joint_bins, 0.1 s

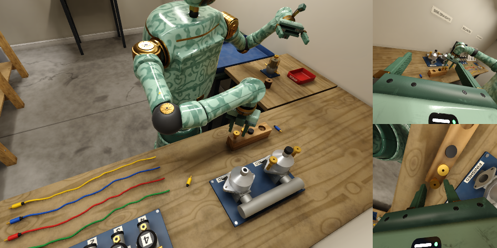R joints 93 32 -85 108 -130 113 -71, 445 -105 104, -1 2 -100, 94 34 0, 43. L joints -1 49 50 130 -83 77 -39, 379 326 333, 63 -78 -7, -76 -63 16, 110. Torso joints 317. Base. Camera 656 -627 701, -47 49 -74, 70 71 3

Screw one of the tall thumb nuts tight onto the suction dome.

126 128 128 128 127 128 128 99 128 128 128 128 128 128 128 255 128 128 128 128
